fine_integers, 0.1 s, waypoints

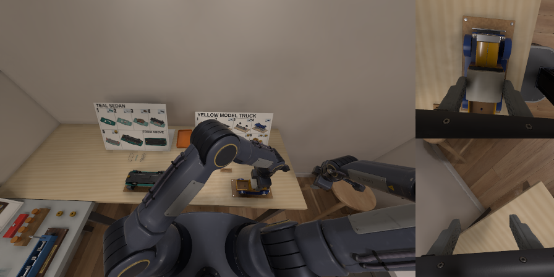R 335 -506 933, 22 -24 -94, -78 54 -32, 72. L 329 -235 889, 0 -1 -100, -100 1 0, 54. Base. Camera 48 -1 1582, 63 2 -78, 3 -100 0
33518,-50614,93281,-13853,26813,-4932,7243,32906,-23531,88869,22067,-22252,121,5362,0,0,0

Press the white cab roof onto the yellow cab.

33539,-50600,93284,-13849,26814,-4930,7243,32905,-23521,88908,22120,-22298,27,4373,-32,-3,3
